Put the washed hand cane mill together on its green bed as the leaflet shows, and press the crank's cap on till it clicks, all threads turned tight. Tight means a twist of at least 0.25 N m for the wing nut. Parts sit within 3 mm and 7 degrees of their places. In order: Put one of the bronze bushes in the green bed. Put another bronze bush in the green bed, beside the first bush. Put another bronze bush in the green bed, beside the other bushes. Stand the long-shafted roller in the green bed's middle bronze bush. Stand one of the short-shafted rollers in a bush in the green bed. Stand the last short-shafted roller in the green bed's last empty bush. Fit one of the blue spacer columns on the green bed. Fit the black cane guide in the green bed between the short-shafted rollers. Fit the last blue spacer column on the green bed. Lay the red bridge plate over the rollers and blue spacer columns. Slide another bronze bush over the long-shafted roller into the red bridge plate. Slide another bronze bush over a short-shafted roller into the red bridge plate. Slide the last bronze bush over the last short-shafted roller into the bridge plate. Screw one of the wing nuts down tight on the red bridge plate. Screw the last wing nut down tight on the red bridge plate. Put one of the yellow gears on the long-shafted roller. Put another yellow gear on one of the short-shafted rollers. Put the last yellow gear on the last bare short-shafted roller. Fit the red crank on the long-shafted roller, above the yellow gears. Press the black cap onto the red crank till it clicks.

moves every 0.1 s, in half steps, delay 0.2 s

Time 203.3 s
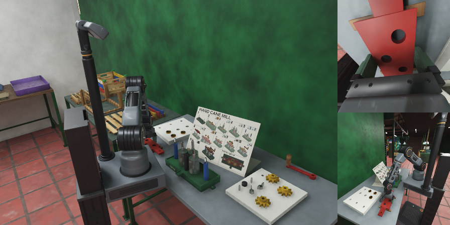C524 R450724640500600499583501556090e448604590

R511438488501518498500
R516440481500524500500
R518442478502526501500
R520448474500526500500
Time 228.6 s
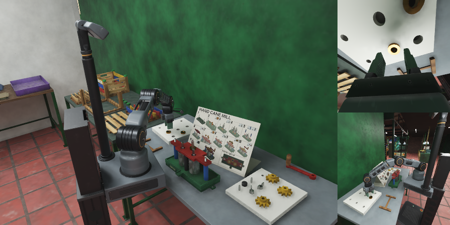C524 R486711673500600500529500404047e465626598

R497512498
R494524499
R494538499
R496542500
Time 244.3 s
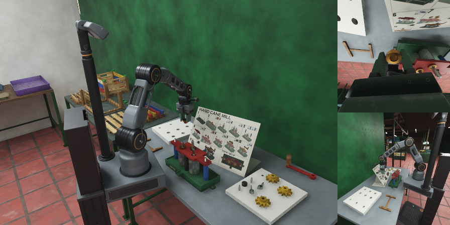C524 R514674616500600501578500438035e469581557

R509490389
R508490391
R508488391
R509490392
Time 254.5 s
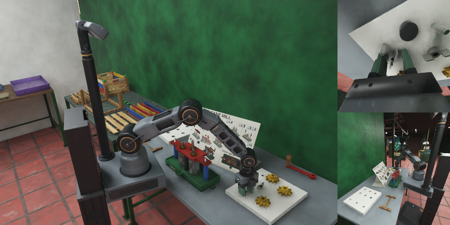C524 R578724506500600500593500538038e516616516

R500500500500500500476
hold
hold
hold
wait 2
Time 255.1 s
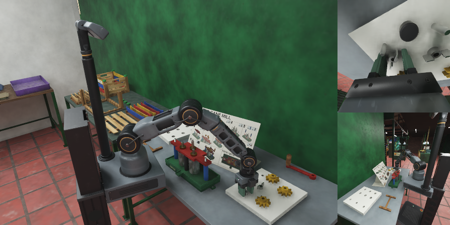C524 R578724506500600500593500538038e516616516

hold
hold
hold
R500500500500500500493
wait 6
R500482500
R500464500
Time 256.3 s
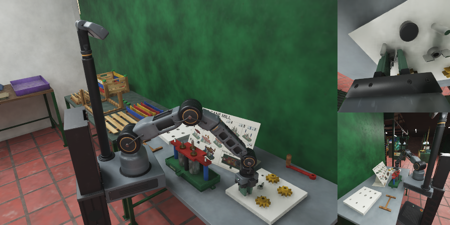C524 R578723506500600500593500538021e516616516

R500446500
R497438501
R490432510500494500500
R475434523500486500500
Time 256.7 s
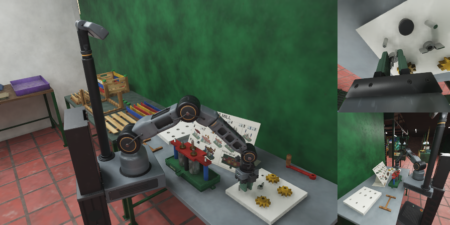C524 R578715506500600500593500538021e513612516

R455440546500472500500
R439446562502460501500
R429448570502454501500
R427450571501454503500
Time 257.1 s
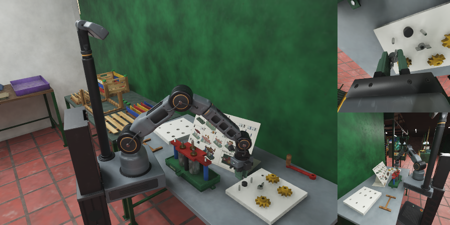C524 R571702513501600500586500551021e506600519

R427450571499454502500
R429450570500454500500
R429450570502452501500
R428452572501452503500
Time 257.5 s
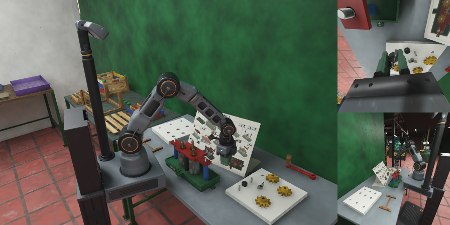C524 R556691528501600499564500576021e493587526

R426456572501452503500
R426458572502454501500
R427458573502456501500
R427462573500454500500
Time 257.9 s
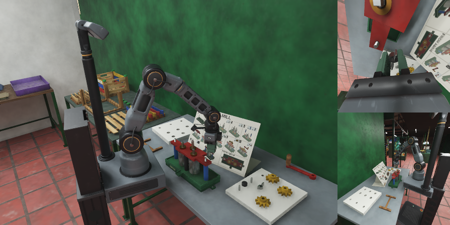C524 R541681543500600500535500594021e478578531

R426470575500452500500
R425478574501452503500
R424492576501452503500
R424504576502450501500
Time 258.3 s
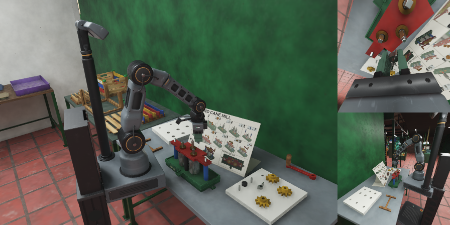C524 R526674559501600499502501600021e463573533

R425516577502450501500
R426522575501450503500
R430526573501454503500
R437526565502458501500
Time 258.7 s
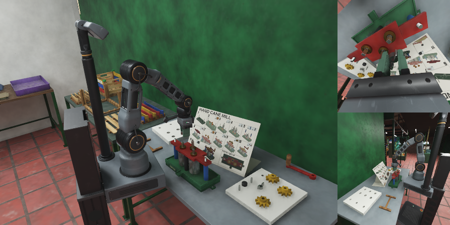C524 R509675575501600500467501594021e457572534

R455526546502470501500
R476522525502484501500
R492514509
R498504503500498500500
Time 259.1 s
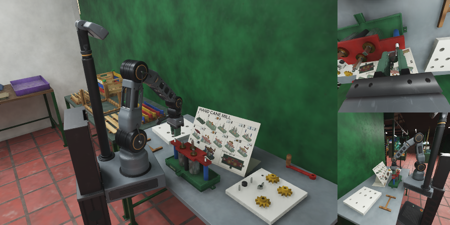C524 R498680587500600500443500582021e457572539

hold
hold
hold
hold
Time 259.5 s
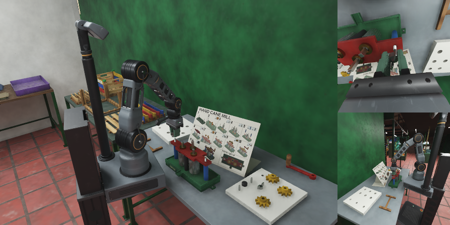C524 R497682587500600500442500581021e457573540

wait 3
R497512501501500498500
R496524502
R497528501
R498524499
R498520499
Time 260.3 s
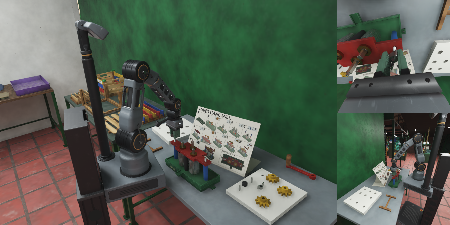C524 R497684588501600500442500582021e458573542

R500516500
R502516501501500498500
R500514500
R501510498
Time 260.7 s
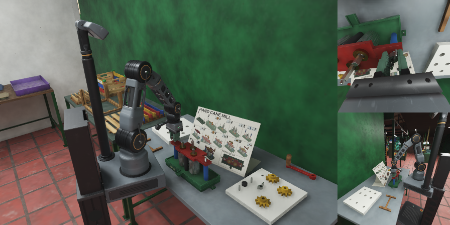C524 R497689588501600500442500581021e461574545

hold
hold
R501506498500546500492
R501506498500592500500
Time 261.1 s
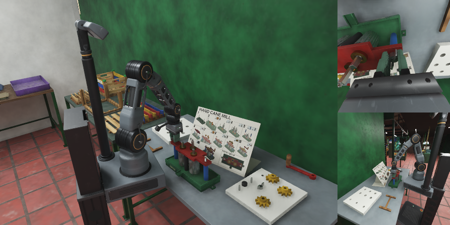C524 R497690588501600501442500581020e461575545

R501506498502612501500
R501504498502614501500
R501504498500616500500
R501504498499616502500
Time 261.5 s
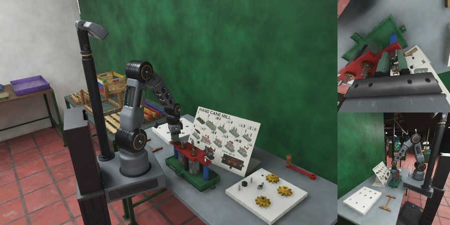C524 R497690588501600501490499599021e461575545

R501504498501614503500
R501504498500614500500
R501504498500616500500
R501504498500616500500
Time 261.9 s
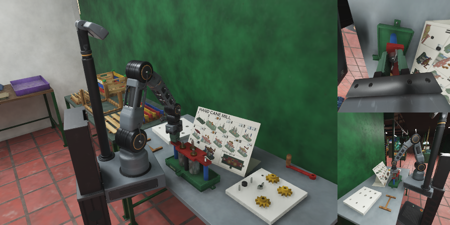C524 R497690588501600501567499575020e461575545

R501504498500614500500
R501504498502614501500
R501504498502616501500
R501504498500616500500
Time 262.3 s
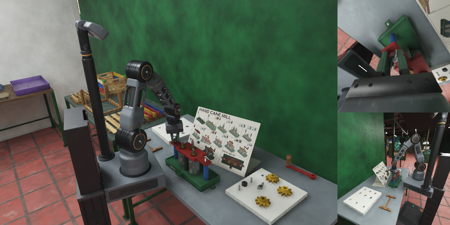C524 R497690588501600501600499502020e461575546

R501504498499614502500
R501504498502614501500
R501504498502614501500
R501504498500616500500
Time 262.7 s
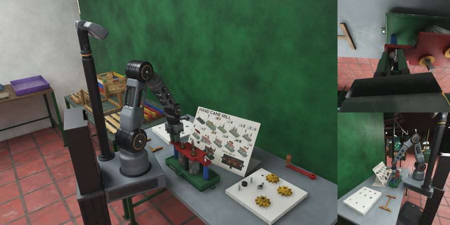C524 R497690588501600501569500427020e461575546

R501504498500616500500
R501504498502614501500
R501502498502614501500
R501502498500616500500
